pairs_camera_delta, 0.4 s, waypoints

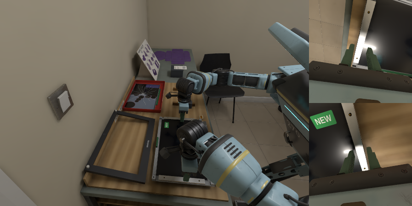R 158 84 915, 2 82 58, 12 -58 81, 32. L 118 264 599, 2 82 57, 10 -57 82, 32. Base. Camera 656, -2 -82 -57

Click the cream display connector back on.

R: position x=+9 y=-20 z=-10 rotation rx=+0.1 ry=+0.7 rz=-1.0 | L: position x=-14 y=+1 z=+3 rotation rx=+0.1 ry=-1.6 rz=+2.3 grip=-6
